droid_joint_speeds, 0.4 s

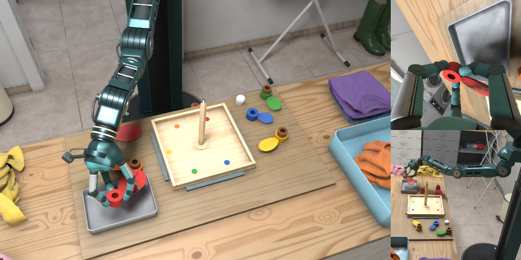R joints 16 67 38 -13 -42 -142, 808 -200 126, 50 6 -86, -66 67 -34, 31, tips 0 -27 152, 14 8 137, -25 14 154. Torso joints 559. Camera 1278 -95 966, -61 13 -78, 18 98 3

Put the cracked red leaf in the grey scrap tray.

[0.00, 0.01, 0.01, 0.01, -0.02, -0.01, 0.89, 0.000, 0.000, 0.000, 0.000, 0.000, 0.000, 0.000, 0.000, 0.000, -0.094]
